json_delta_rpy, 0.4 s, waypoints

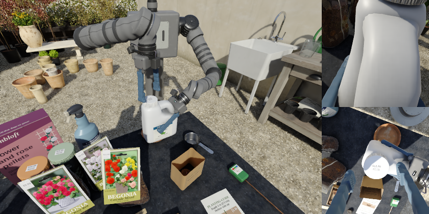R 607 -89 327, 0 0 -100, -74 67 0, 88. L 598 -67 146, 28 -81 -52, -95 -32 0, 89. Camera 1159 -130 658, -80 13 -59, 16 99 0

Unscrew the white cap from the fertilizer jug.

{"right": {"position": {"x": -1.1, "y": 1.8, "z": -41.4}, "rotation": {"roll": 0.0, "pitch": -0.1, "yaw": 0.0}}, "left": {"position": {"x": -0.3, "y": 0.3, "z": 1.9}, "rotation": {"roll": -0.3, "pitch": -0.1, "yaw": 0.0}, "grip": 0.64}}
